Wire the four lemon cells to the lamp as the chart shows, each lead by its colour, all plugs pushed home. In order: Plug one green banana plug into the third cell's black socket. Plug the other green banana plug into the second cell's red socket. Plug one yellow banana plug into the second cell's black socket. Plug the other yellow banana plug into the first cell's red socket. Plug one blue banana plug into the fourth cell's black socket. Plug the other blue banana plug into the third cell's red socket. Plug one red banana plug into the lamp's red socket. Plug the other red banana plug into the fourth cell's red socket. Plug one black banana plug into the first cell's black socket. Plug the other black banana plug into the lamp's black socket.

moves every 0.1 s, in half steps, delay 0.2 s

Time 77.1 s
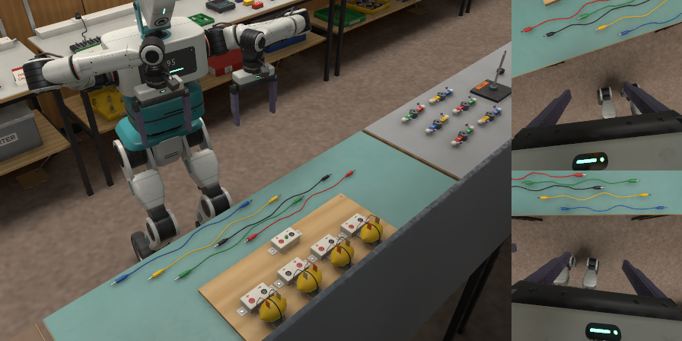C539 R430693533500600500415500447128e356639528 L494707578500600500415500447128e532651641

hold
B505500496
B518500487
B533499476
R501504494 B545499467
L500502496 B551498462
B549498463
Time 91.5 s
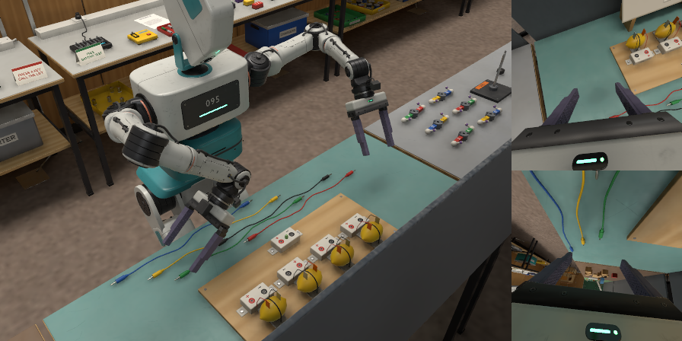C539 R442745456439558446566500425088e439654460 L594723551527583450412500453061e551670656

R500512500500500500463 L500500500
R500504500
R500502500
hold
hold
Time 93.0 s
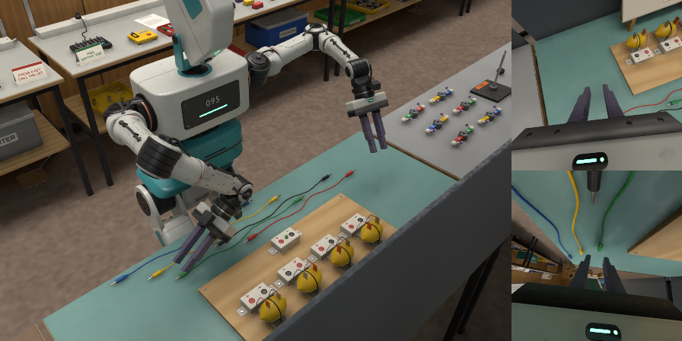C539 R441749457438558446566500425031e440657460 L594723551527583450412500453030e551670655

R506524500
R503524503
R502522501
R500516500
hold
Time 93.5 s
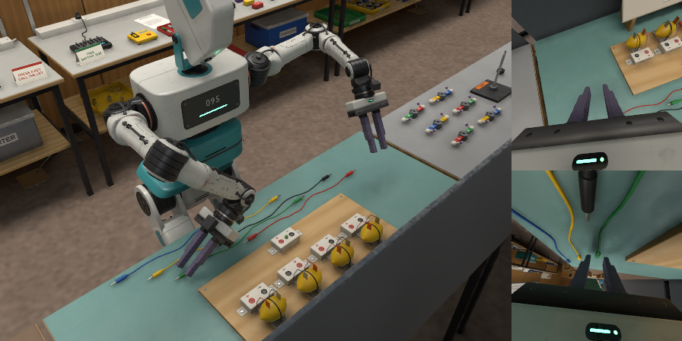C539 R443755457438557445566500425031e444662461 L593723551527583450412500453030e551670655

R500502500
R500500500498500499470
hold
hold
hold
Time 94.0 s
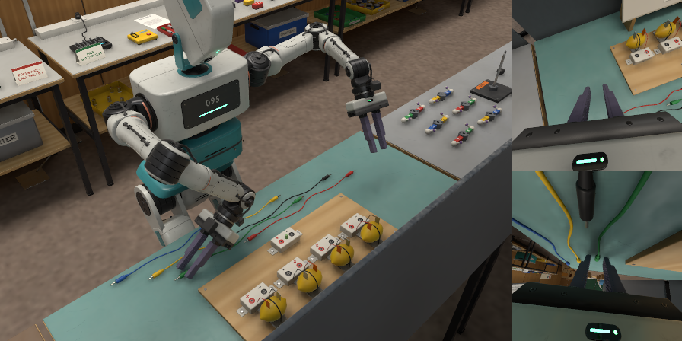C539 R443756457439557445566499425031e444662462 L593723551527583450412500453030e551670655

hold
hold
hold
hold
R500480500
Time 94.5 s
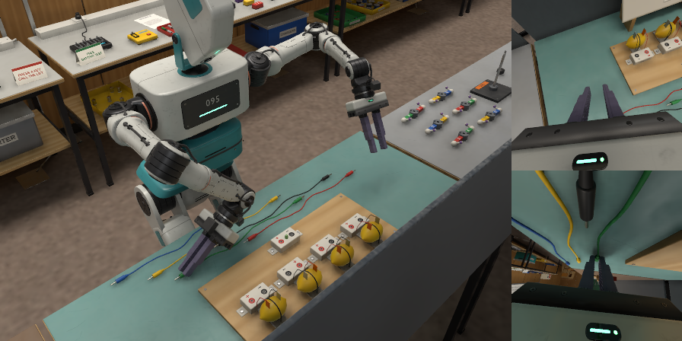C539 R443756457439557445566499425011e444662461 L593723551527583450412500453030e551670655

R501456498501502498500
R507432498508510491500
R514418499516518482500
R527420500521526473500
R538428499523532467500e418448487
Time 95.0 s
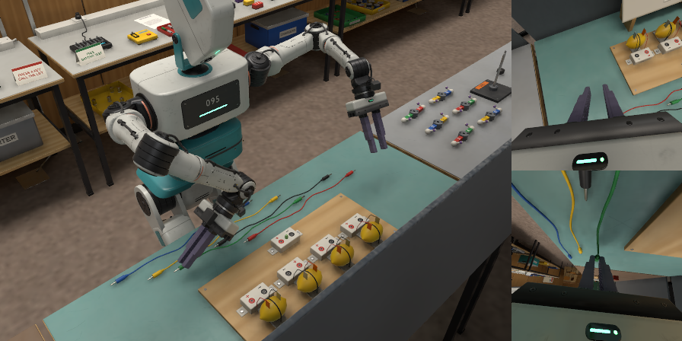C539 R445740456441567456559499419011e434651459 L593723551527583450412500453030e551670655

R551440496521534463500e430462492
R563450494518534460500
R570462492517534459500
R575470493514534459500
R577478493510534458500
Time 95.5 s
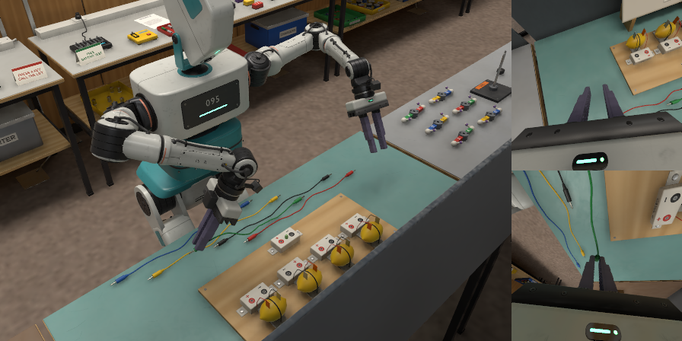C539 R462725455462592488529500404011e416642456 L594723551527583450412500453030e551670656

R580484493507532456500
R582490491505532454500e473504495
R583494490502534454500
R583496493500534455500
R583500493497534455500
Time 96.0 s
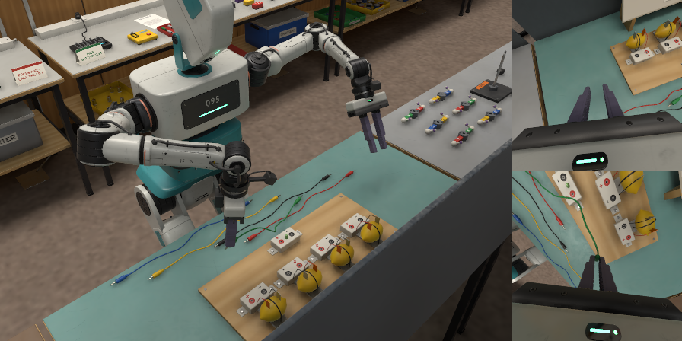C539 R485721453501600499496499400011e410644454 L594723551527583450412500453030e551670655

R583504493492534454500
R582510491490534454500e489502498
R579522492487534457500
R575532493486532458500
R558554497486526467500
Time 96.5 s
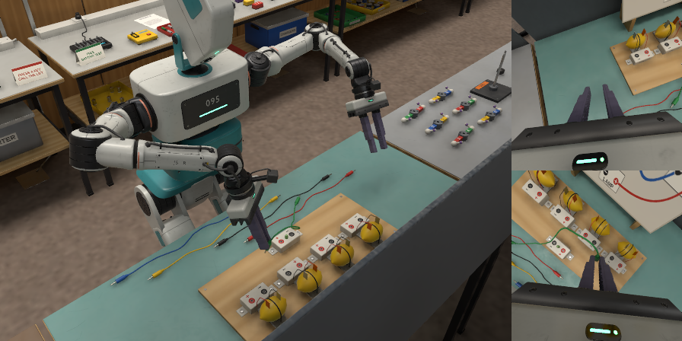C539 R507725450540590484463499407011e407646453 L593723551527583450412500453030e551670655

R538572502490518475500
R519564503493508486500
R503546503
R497528503
R499514502
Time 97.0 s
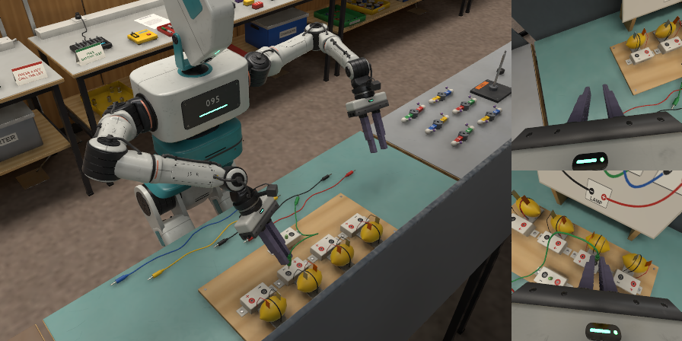C539 R514738450550582473453500412011e413653451 L593723551527583450412500453030e551670655

hold
hold
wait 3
R500504503501500498500
R499506504
R500506503501500498500
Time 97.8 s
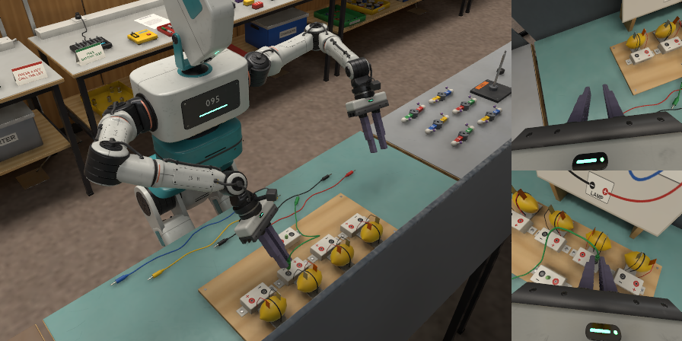C539 R514741451551582474453501412011e414654451 L594723551527583450412500453030e551670655

R500504500
R500506500
R500508500
R500510500
R500510500e503500500
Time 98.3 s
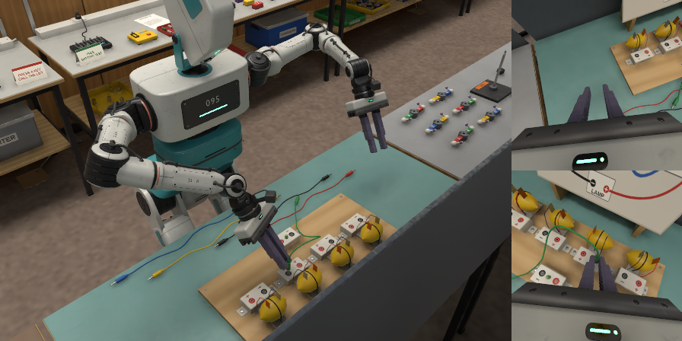C539 R514742451551582474453501412011e414656451 L593723551527583450412500453030e551670655

Re504498501
hold
hold
hold
R499512502
R499520502
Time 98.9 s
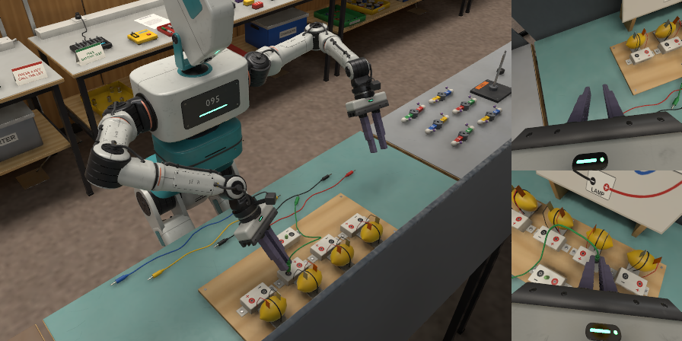C539 R514743451551582473453501412011e414656451 L593723551527583450412500453030e551670655

R499526502
R499524502503500503500
R497528503
R496530502503500505500
R497524503
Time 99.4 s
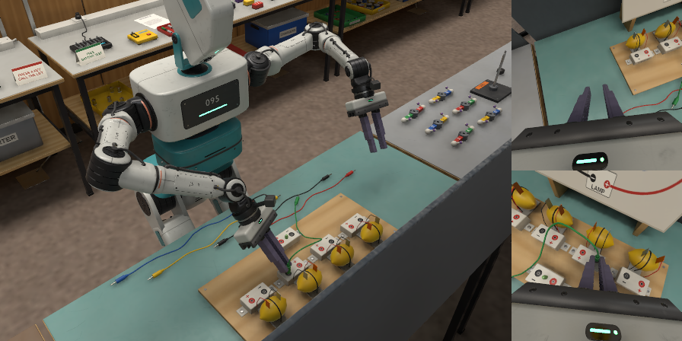C539 R514746451552581473453501412011e415658450 L593723551527582450412500453030e551670655

R496522502
R496516502503500503500
R497508503
R499500502
R499496502502500501500
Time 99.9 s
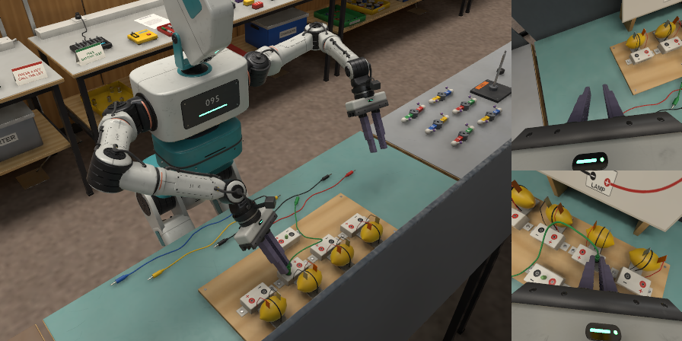C539 R514747451552581473453501412011e414659450 L593723551527583450412500453030e551670655

hold
R499494502
hold
hold
R499494502500500500511
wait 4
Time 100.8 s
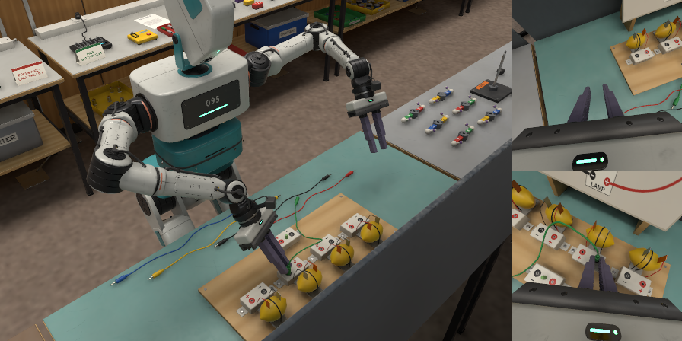C539 R514747451551582474453501412011e415658450 L594723551527583450412500453030e551670655

hold
hold
hold
hold
R490484505e490484502
R478466513e480470504
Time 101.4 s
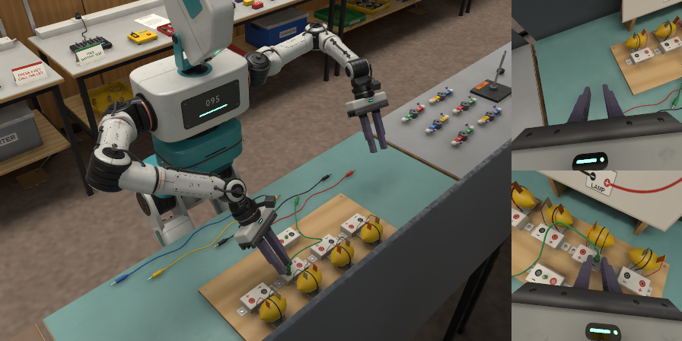C539 R514746451551582474453501412022e414658450 L593723551527583450412500453030e551670655

R468446525502504504500
R466436536505508510508
R478444553513518519500
R492458567519530530500
R502470574524534534500
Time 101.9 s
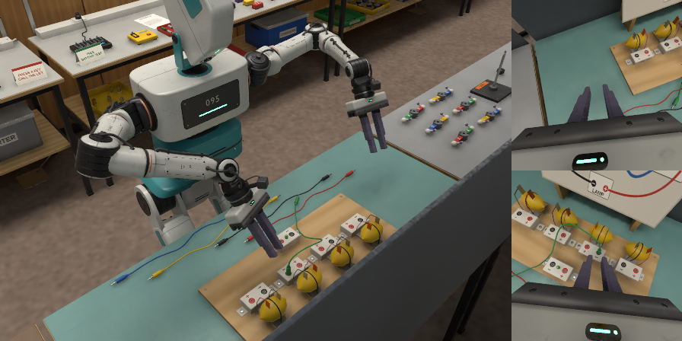C539 R507731461540588474443502418022e412647453 L593723551527583450412500453030e551669655

R510480574526536531500
R514488573528536529500
R516492573532534528500e577504533
R519494572534534525500
R522496572534536522500
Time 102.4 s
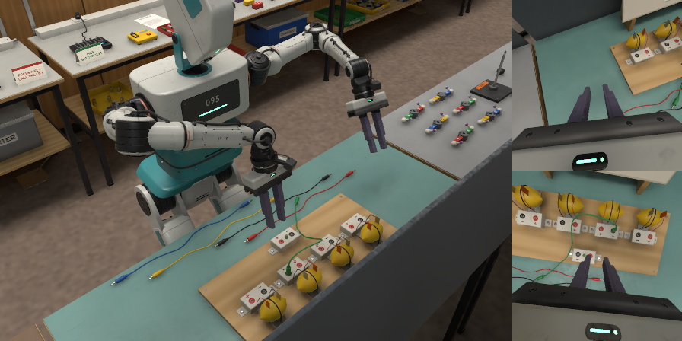C539 R509727480509599489421501439030e434642462 L594723551527583450412500453030e551670655

R522500572535536520500
R523500571537534516500
R525502569538534514500
R525506569538534512500
R525508569540536508500e510540495 L500500500
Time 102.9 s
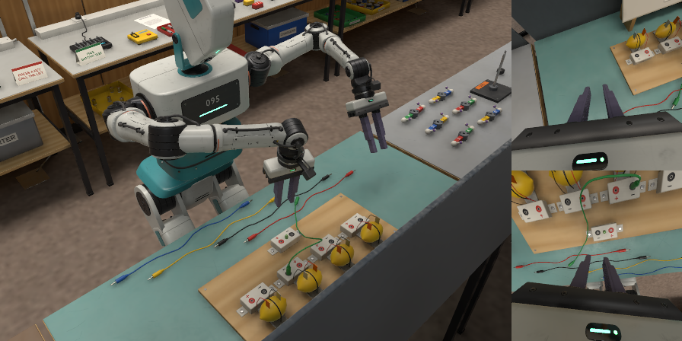C539 R516726500492597524405500470030e448652467 L593723551527583450412500453030e551670655

R525510569540536506500
R525516569540534503500
R525522566541536499500
R523530562541536496500
R521538555541534496500
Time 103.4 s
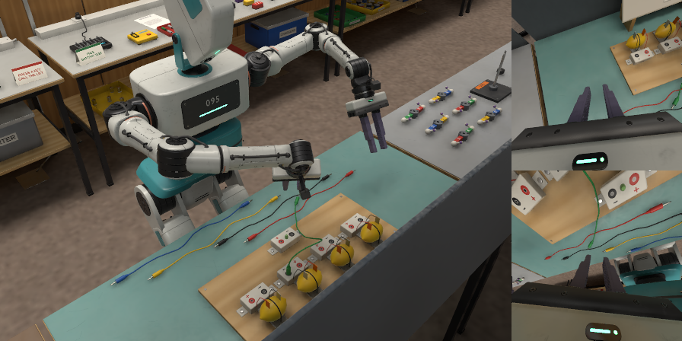C539 R523731521505578563400500507030e448665464 L593723551527583450412500453030e551670655

R519554548538532493500e470580479
R515566537531528492500e468580485
R507560522518516494500e480566496
R502546507505506497500e493540502
R502528501e500516503
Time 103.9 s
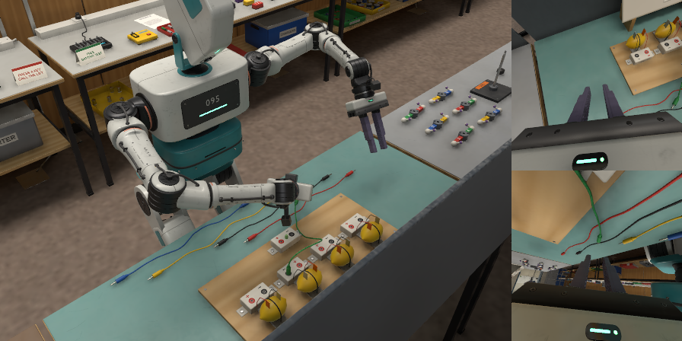C539 R527745531524558578404500529030e441686459 L593723551527583450412500453030e551670656

R500514500500500500500
R500504500
hold
hold
hold
hold
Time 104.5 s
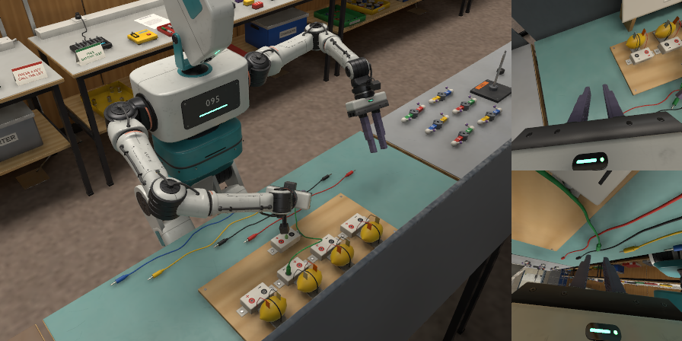C539 R527749531525558578405500530030e441688460 L593723551527583450412500453030e551670655

R497510500
R497522500
R499528502500498500500
R499526502
R500522500
R500516500
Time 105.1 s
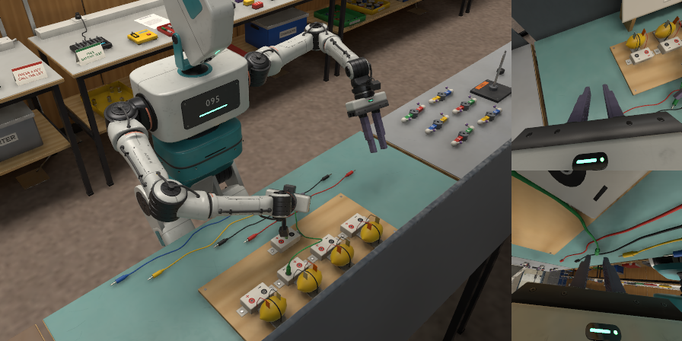C539 R527754531524558578404500529030e441692461 L593723551527583450412500453030e551670655

hold
hold
R500500500500500500470
hold
hold
hold
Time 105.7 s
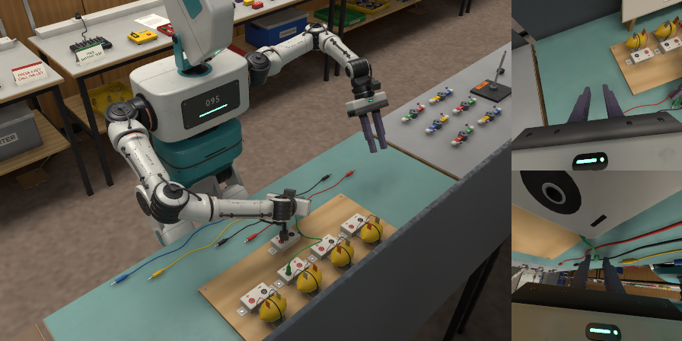C539 R527756531524558578404500529030e441693461 L593723551527583450412500453030e551670655

hold
hold
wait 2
R500480500
R500458500500498500500
R501434496493492502500e512442495
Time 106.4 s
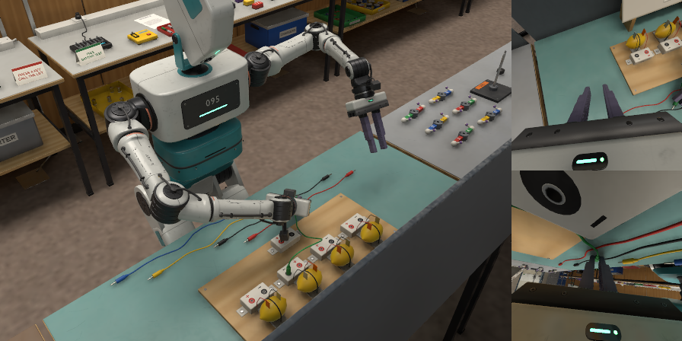C539 R527754531524557578404500529010e441692461 L593723551527583450412500453030e551670655

R501418493483486504500
R501412490471476506500
R502416486464470508500
R505420476461468506500
R508424467459466501500e548410558
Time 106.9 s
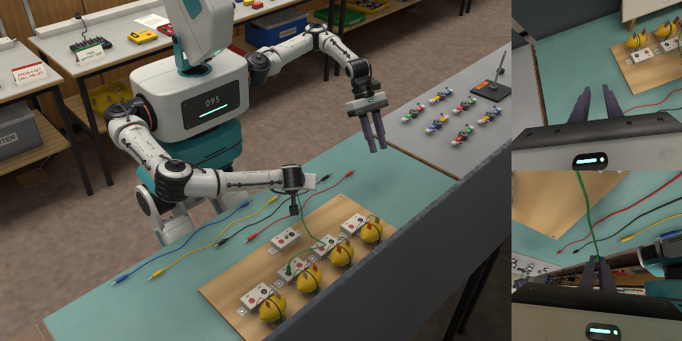C539 R527731528506576565400500509010e449671464 L593723551527583450412500453030e551670655

R508430457457466500500
R511436448457466497500
R514446438458466493500
R516456429460466492500
R517468422460468489500
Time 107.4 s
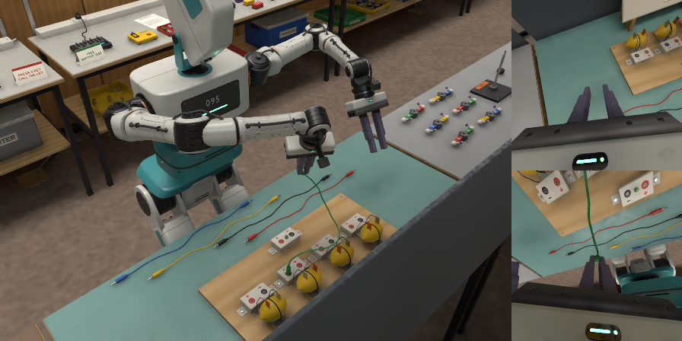C539 R530713513493595530403501476010e460651480 L593723551527583450412500453030e551670655

R518478421459468486500e497462521
R518486418462466483500e486464507
R520494416463466481500e477472490
R520506416463468479500e468478475
R518518418466468475500e459480465
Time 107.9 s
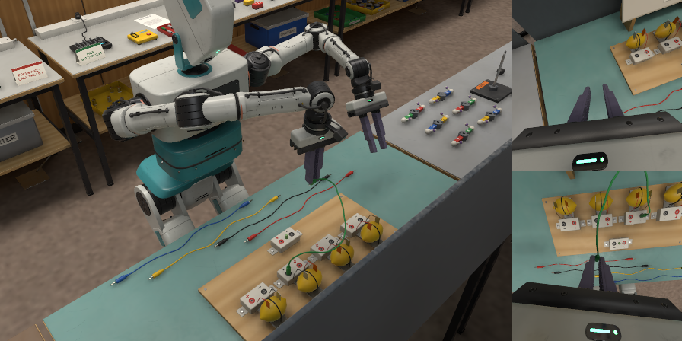C539 R535708493503600496414500449010e459642484 L593723551527583450412500453030e551670655

R516536427467466474500
R514550435468466472500
R511566451471468469500
R506578468477468469500
R500584484483474477500e483518474
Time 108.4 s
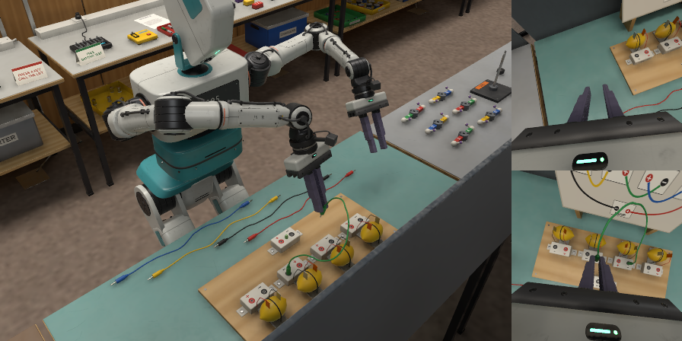C539 R539722473537588469437500423010e447639473 L593723551527583450412500453030e551670656

R498584493489484485500e501522487
R498566499
R499542502
R499522502500500500500
R500510500
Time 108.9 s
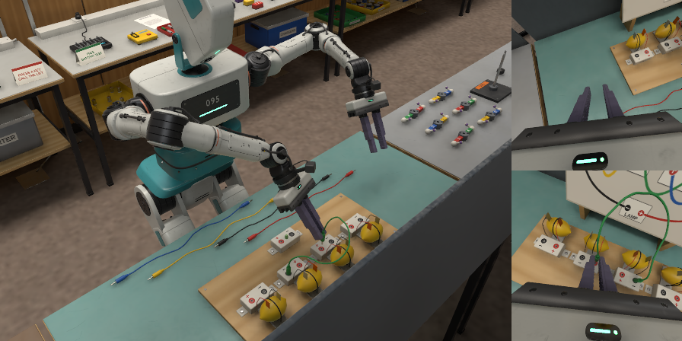C539 R539739472548582468445500416011e447645469 L594723551527583450412500453030e551670656

hold
hold
hold
hold
R500500500
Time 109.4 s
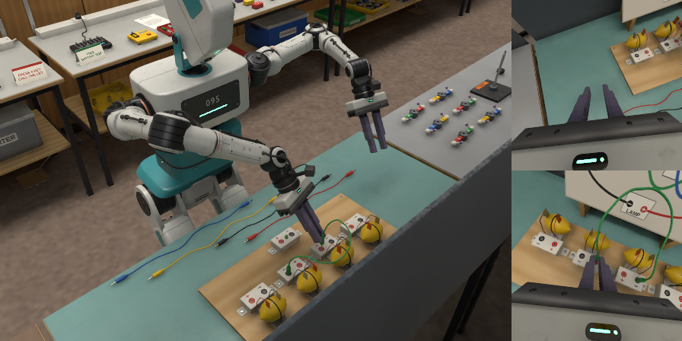C539 R539740472548582468445500416011e447646468 L593723551527583450412500453030e551670655

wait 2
R499504502
R500508503
R500510503
R500508500
R500508500
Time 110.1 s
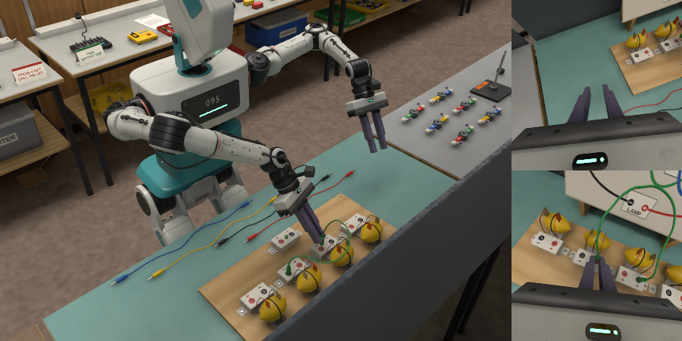C539 R539742472548582468445500416011e447647469 L593723551527583450412500453030e551670655

R500510500
hold
R500504500
R500502500500500500500
hold
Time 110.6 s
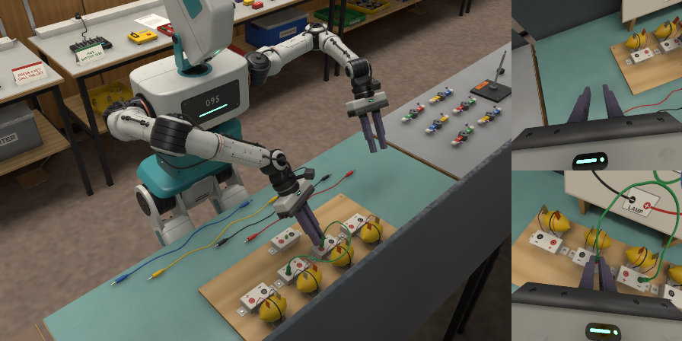C539 R539743472549581468445500416011e448648468 L593723551527583450412500453030e551670655

R500504500
R500510500
R500518500
R500526500500500503500
R499526502502500504500
R497526500
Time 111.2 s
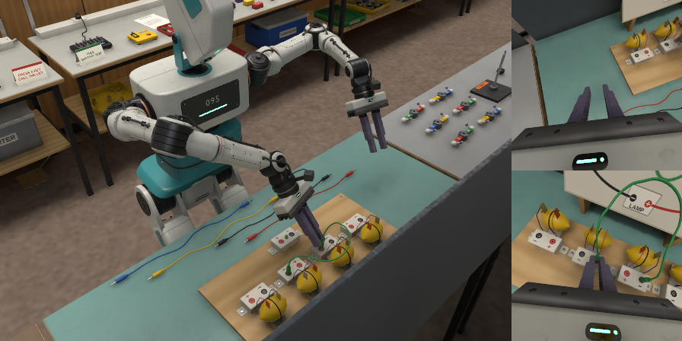C539 R539745472549581467445499416011e449650468 L593723551527583450412500453030e551670655

R497528500
R497524500
R497522500
R497514500e503500503
R499506502503500503500e502494504
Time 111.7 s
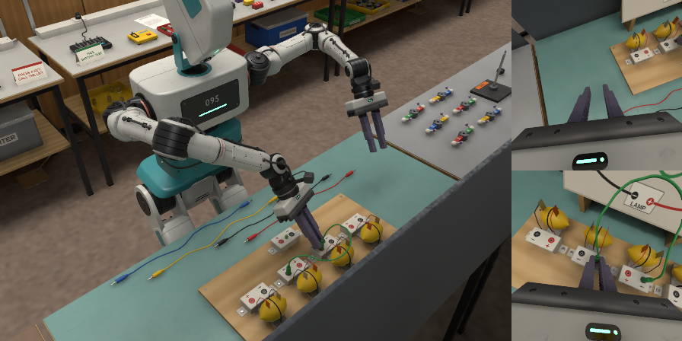C539 R539747472549581467445499416011e449651468 L593723551527582450412500453030e551670655

R499500502502500501500
R500494500
hold
hold
R500494500500500497511
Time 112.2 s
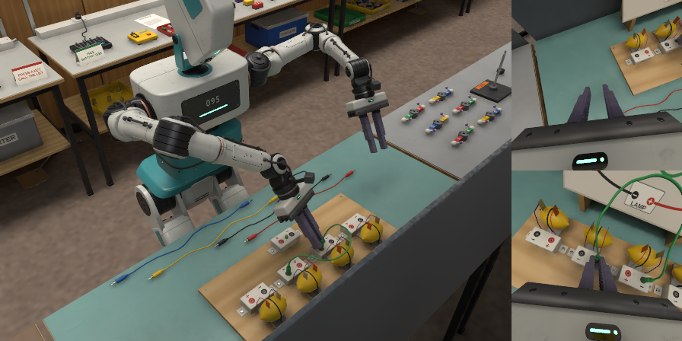C539 R539747472548582468445499416011e449650469 L594723551527583450412500453030e551670655

hold
R500494500500500500500
hold
hold
hold
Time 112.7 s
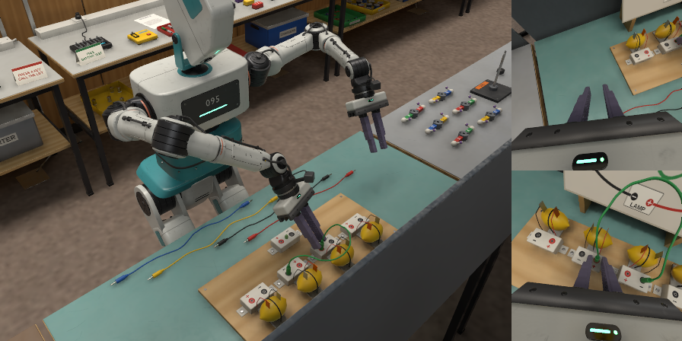C539 R539746472549581468445500416022e449650468 L593723551527583450412500453030e551670655

hold
R488482508
R476462516
R463438524
R453422530502500501508e455436503
R435416529505492510500e435432499
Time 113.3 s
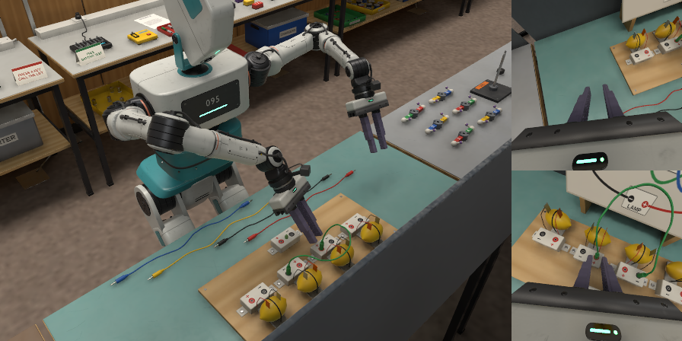C539 R533735476549581468445500416022e444643468 L593723551527583450412500453030e551670655

R422422523510482519500e417446486
R410442506515474532500
R400464490518466540500
R398480480519464543500
R395492475514464544500
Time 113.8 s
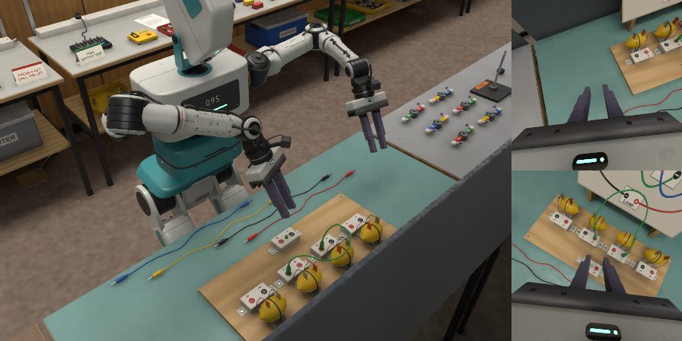C539 R509719478532594487466499406030e422633463 L593723551527583450412500453030e551670656

R395496472510462546500e468516482
R394500469509462548500e481510491
R393504465506464548500e491508495
R394506464502464547500e498506496
R395508462496464547500e504504498
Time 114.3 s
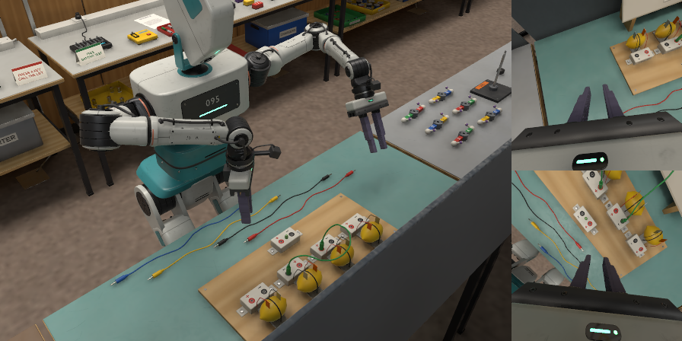C539 R480718470492600500501500400030e412637458 L593723551527583450412500453030e551670656

R395512462493462547500e507502501
R395516465491462547500e507500501
R395520465488464545500e508502499
R397528469485464545500e511504499
R400536472482464542500e518508500
